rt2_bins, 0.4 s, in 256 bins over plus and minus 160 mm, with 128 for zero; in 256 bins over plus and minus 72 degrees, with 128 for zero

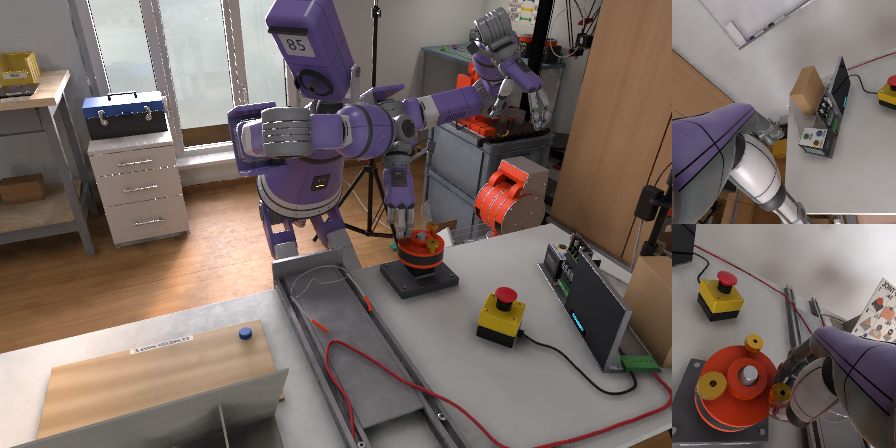R 424 45 135, 0 1 -100, 90 -44 0, 19, tips 15 29 125, 24 63 126, 6 64 126, -10 41 57. L 379 373 335, 0 0 -100, -94 -34 0, 96, tips 15 12 123, 21 -106 124, 4 -106 125, -13 -107 122. Base. Camera 1212 -469 688, -79 35 -50, 41 91 -1

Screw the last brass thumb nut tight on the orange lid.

0 128 128 128 128 128 180 189 128 122 129 129 133 129 128 133 129 128 128 128 128 128 128 128 128 128 0 128 128 128 128 128 128 128 128 128 128 128 128 128 128 128
